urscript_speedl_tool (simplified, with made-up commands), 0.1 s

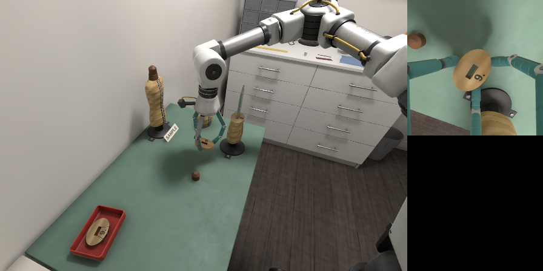R 29 537 589, 0 100 0, 41 0 91, 53, tips 0 -34 199, 27 17 199, -27 18 199. Base. Camera 604, 3 65 76, 100 -5 0

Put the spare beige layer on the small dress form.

speedl(in_tool([-0.014, 0.013, -0.163, 0.01, 0.00, 0.73]), a=5)
rq_move(200)
set_thumb([0.000, 0.000, 0.000])
set_index([0.000, 0.000, 0.000])
set_middle([-0.011, -0.005, 0.009])
set_base([0.000, 0.000, 0.00])
